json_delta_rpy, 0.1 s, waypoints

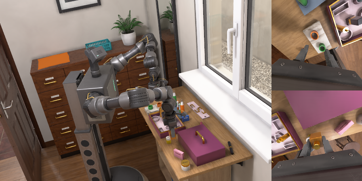R 522 -253 958, 1 0 -100, 25 -97 0, 35. L 396 175 981, -11 3 -99, -36 -93 1, 55. Camera 603 -1687 2047, -16 87 -47, 98 10 -15

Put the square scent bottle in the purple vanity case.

{"right": {"position": {"x": 20.8, "y": 104.0, "z": 57.5}, "rotation": {"roll": -0.3, "pitch": 0.0, "yaw": -0.7}, "grip": 0.00}, "left": {"position": {"x": -69.4, "y": 88.8, "z": -17.7}, "rotation": {"roll": 5.2, "pitch": 12.1, "yaw": 22.5}}}
